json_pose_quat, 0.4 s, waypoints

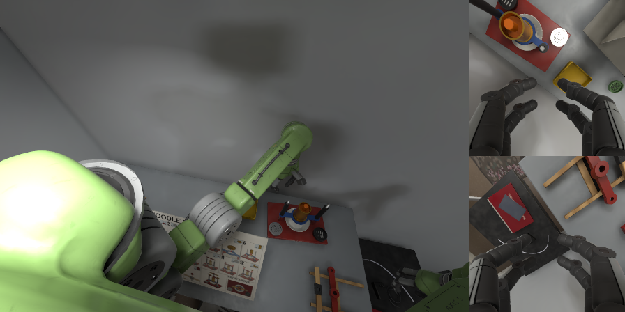R 391 -432 153, 0 0 -100, 33 94 0, 37, tips 18 -30 146, 18 24 145, -18 24 145, -18 -23 145. L 509 54 258, 1 0 -100, -81 59 -1, 29, tips 18 22 146, 18 -22 147, -18 -22 146, -18 22 147. Base. Head 28 50. Camera 101 35 866, 56 30 -77, 47 -88 0
{"right": {"position": [0.391, -0.432, 0.153], "rotation": [0.001, 0.169, 0.986, 0.001], "gripper": 0.037, "thumb": [0.018, -0.030, 0.146], "index": [0.018, 0.024, 0.145], "middle": [-0.018, 0.024, 0.145], "ring": [-0.018, -0.023, 0.145]}, "left": {"position": [0.509, 0.054, 0.258], "rotation": [0.004, -0.451, 0.892, -0.004], "gripper": 0.029, "thumb": [0.018, 0.022, 0.146], "index": [0.018, -0.022, 0.147], "middle": [-0.018, -0.022, 0.146], "ring": [-0.018, 0.022, 0.147]}, "base": [0.000, 0.000, 0.000], "head": [0.488, 0.875]}

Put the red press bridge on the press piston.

{"right": {"position": [0.390, -0.432, 0.153], "rotation": [0.000, 0.172, 0.985, 0.001], "gripper": 0.041, "thumb": [0.018, -0.029, 0.146], "index": [0.018, 0.028, 0.146], "middle": [-0.018, 0.028, 0.146], "ring": [-0.018, -0.028, 0.146]}, "left": {"position": [0.465, 0.193, 0.250], "rotation": [0.002, -0.563, 0.826, 0.000], "thumb": [0.018, 0.022, 0.147], "ring": [-0.018, 0.021, 0.146]}, "head": [0.486, 0.875]}
